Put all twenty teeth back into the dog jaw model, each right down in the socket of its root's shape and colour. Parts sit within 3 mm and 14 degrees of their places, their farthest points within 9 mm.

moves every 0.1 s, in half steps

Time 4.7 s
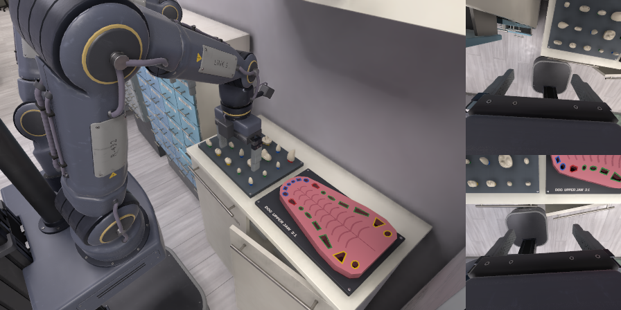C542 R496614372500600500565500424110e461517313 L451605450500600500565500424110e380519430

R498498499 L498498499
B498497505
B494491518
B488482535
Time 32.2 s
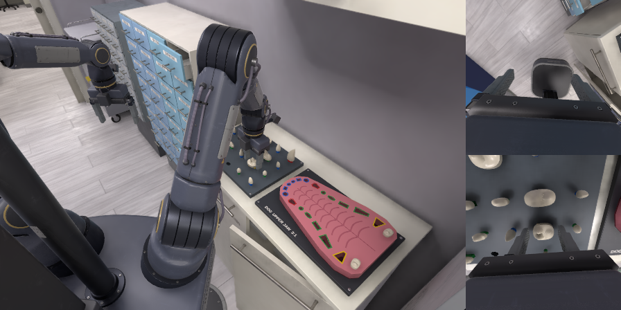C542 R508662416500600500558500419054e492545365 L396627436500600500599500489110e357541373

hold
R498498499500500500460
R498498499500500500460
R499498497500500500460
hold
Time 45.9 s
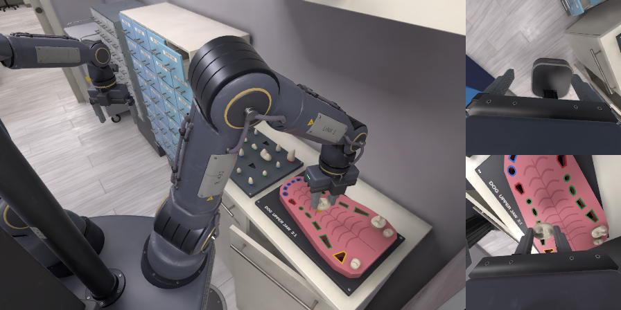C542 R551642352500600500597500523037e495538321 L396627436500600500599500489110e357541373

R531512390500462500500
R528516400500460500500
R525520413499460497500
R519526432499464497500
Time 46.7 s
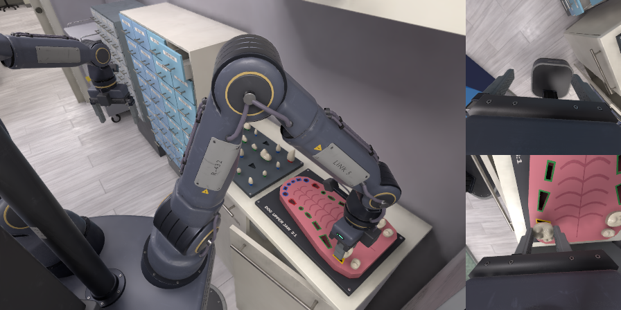C542 R558652327500600500581500558037e500540329 L396627436500600500599500489110e357541373

R498502499
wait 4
R498498499
hold
hold
R498500499
R498504499
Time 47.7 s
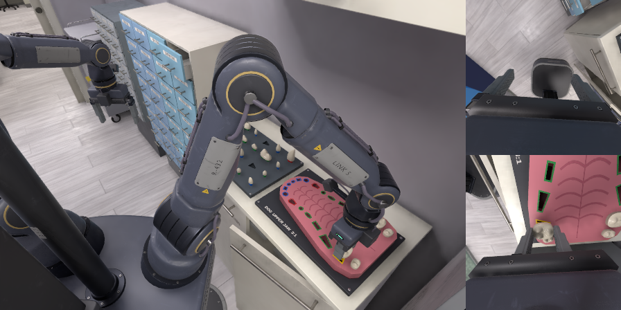C542 R558652328500600500581500558037e500540330 L396627436500600500599500489110e357541373

R499508497
R499510497
R499510497
R498508499
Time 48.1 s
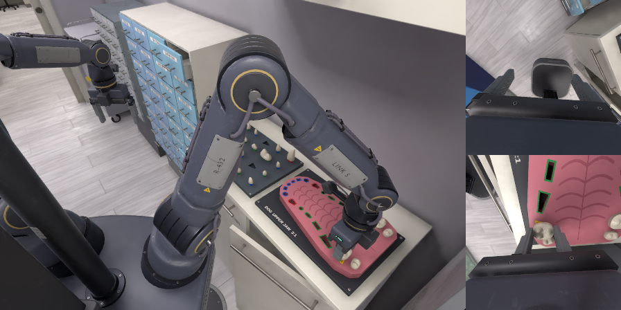C542 R557654328500600500581500558037e502540332 L396627436500600500599500489110e357541373

R498508499
R498510499
R498512499
R498510499
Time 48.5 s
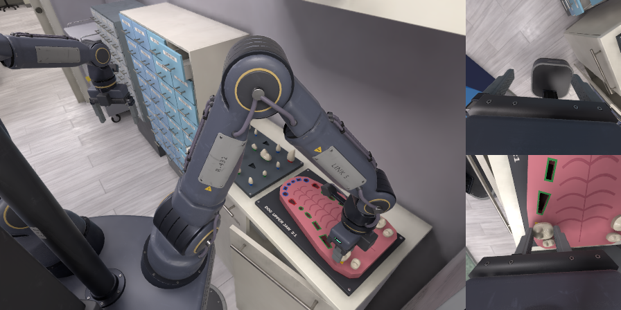C542 R557656328500600500581500558037e503541333 L396627436500600500599500489110e357541373

R498510499
R498510499
R498510499
R498510499
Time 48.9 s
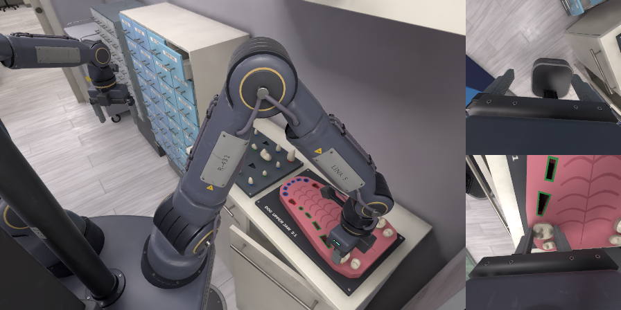C542 R557658328500600500581500558037e505542335 L396627436500600500599500489110e357541373

R498510499
R498516499
hold
R498512499
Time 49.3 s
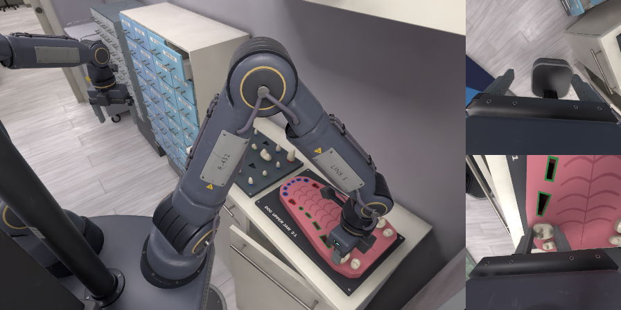C542 R557658328500600500581500558037e505542335 L395627436500600500599500489110e358541373

R498506499500500500511
R498502499
R498500499
hold
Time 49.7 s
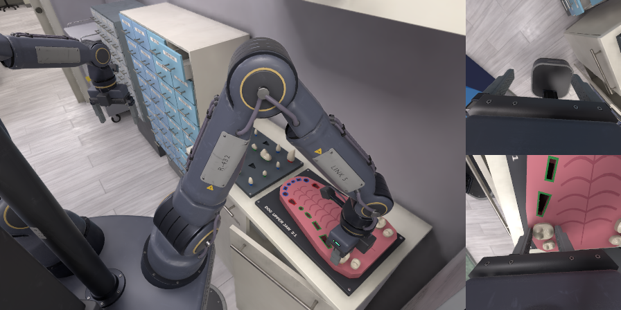C542 R557659328500600500581500558049e505542335 L396627436500600500599500489110e357541373

hold
hold
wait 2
R498482499
R497464503
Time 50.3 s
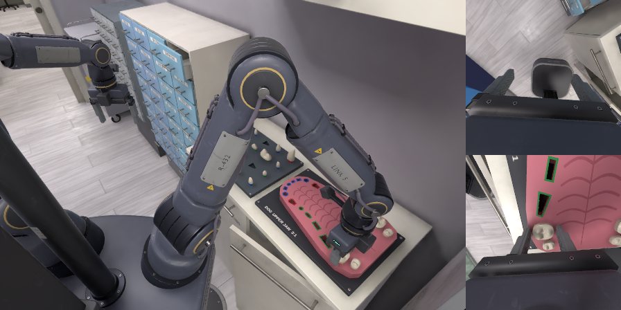C542 R557658328500600500581500558048e504542334 L396627436500600500599500489110e357541373

R490452522
R483452545500500500491
R471456573
R464464589
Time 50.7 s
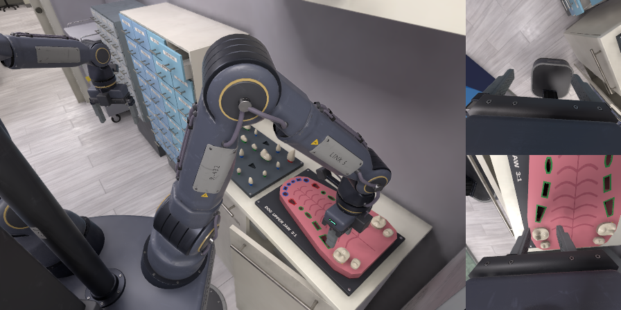C542 R554648337500600500581500558048e496538324 L396627436500600500599500489110e358541373

R459470602
R459476602
R459482604
R460486605
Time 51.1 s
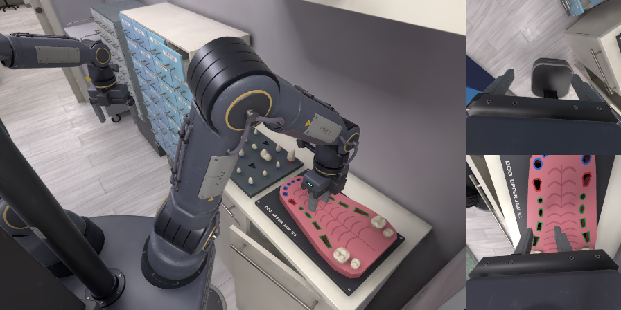C542 R546643358500600499581500558039e495538321 L396627436500600500599500489110e358541373

R460488607
R460490607
R458492606
R458494606
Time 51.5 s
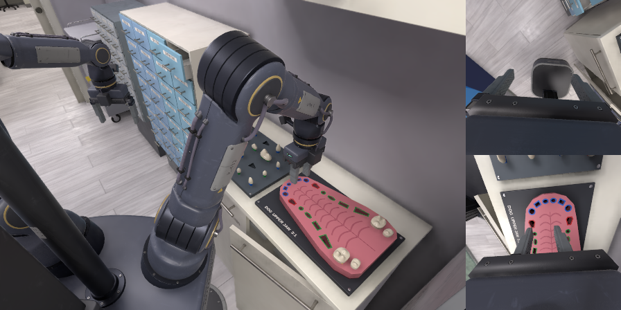C542 R538641381500600499581500558039e498539330 L396627436500600500599500489110e357541373

R459496604
R458496606
R457498608e495510578
R460500607
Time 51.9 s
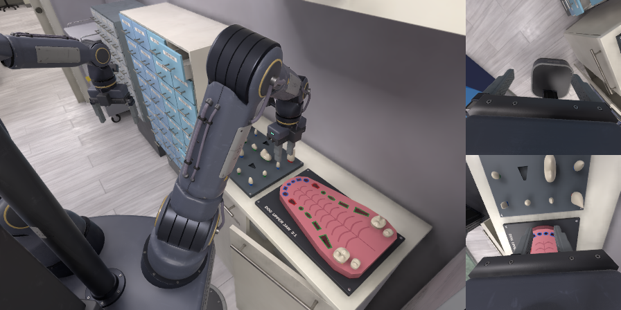C542 R530641403500600499581500558039e499541344 L396627436500600500599500489110e357541373

R459502609
R458504606
R459504604
R460506605
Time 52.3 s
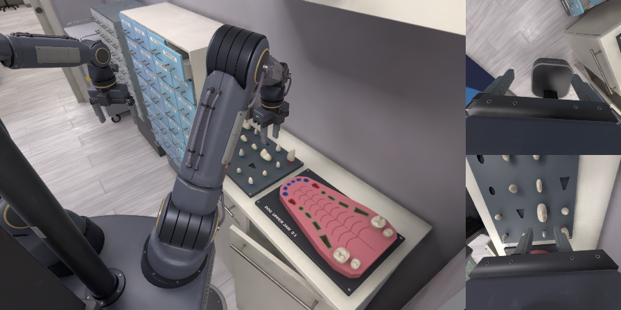C542 R521642426500600499581500558039e497546362 L396627436500600500599500489110e357541373

R460508605
R461512603
R459516604
R461518603
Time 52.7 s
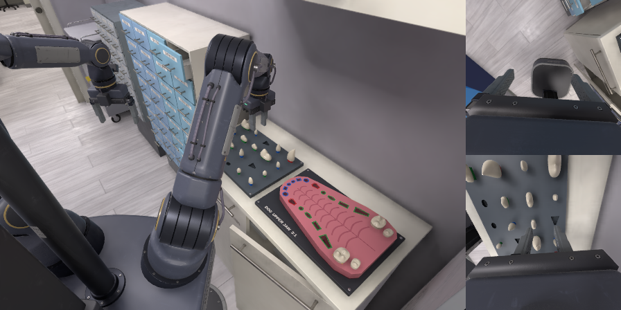C542 R514644448500600499581500558039e493555379 L396627436500600500599500489110e357541373

R461522603
R464528595
R469536580
R477542562
